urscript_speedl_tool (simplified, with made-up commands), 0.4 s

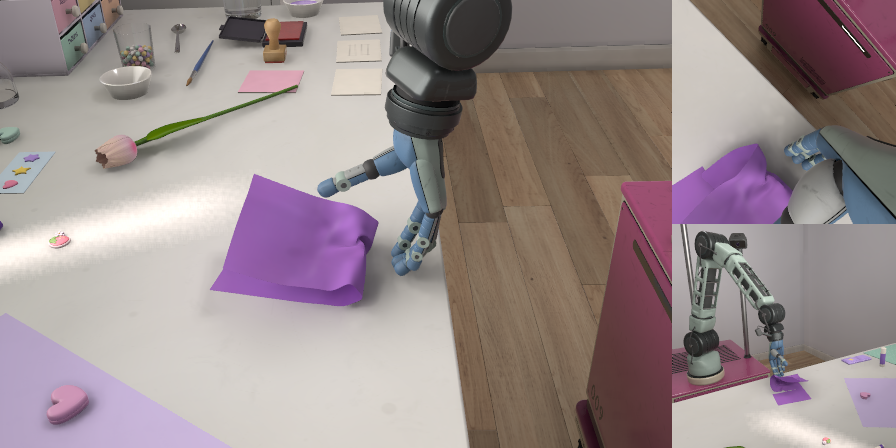R 12 385 610, -74 67 -1, 67 74 -2, 81, tips 13 -11 103, 18 90 104, 4 91 105, -10 91 102, -23 88 86. Camera 1182, -2 54 84, 100 4 0

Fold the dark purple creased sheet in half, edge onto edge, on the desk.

speedl(in_tool([-0.010, 0.004, -0.075, -0.35, 0.00, 0.01]), a=5)
rq_move(0)
set_thumb([0.000, 0.000, 0.000])
set_index([0.000, 0.000, 0.000])
set_middle([0.000, 0.000, 0.000])
set_ring([0.000, 0.000, 0.000])
set_little([0.000, 0.000, 0.000])
